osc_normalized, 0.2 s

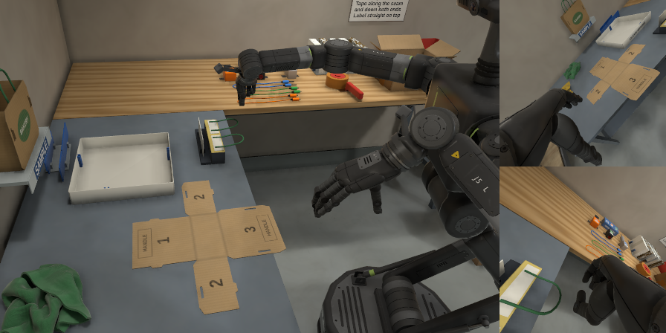R 644 -374 130, 0 0 -100, 16 -99 0, 6, tips 18 31 106, 18 63 107, 6 43 74, -10 40 66, -21 39 60. L 380 359 289, 0 0 -100, -100 0 0, 96, tips 15 12 123, 21 -106 124, 4 -106 125, -13 -107 122, -28 -104 102. Base. Camera 562 969 799, 2 -82 -58, -100 -6 5

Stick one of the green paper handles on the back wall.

[0.017, 0.009, -0.007, -0.009, 0.011, 0.000, 0.86, 0.000, 0.000, 0.000, 0.000, 0.000, 0.000, 0.000, 0.000, 0.000, 0.000, 0.000, 0.000, 0.000, 0.000, 0.000, 0.020, 0.013, -0.010, -0.002, 0.004, 0.000, -1.00, 0.000, 0.000, 0.000, 0.000, 0.000, 0.000, 0.000, 0.000, 0.000, 0.000, 0.000, 0.000, 0.000, 0.000, 0.000, 0.229, 0.052, 0.118]
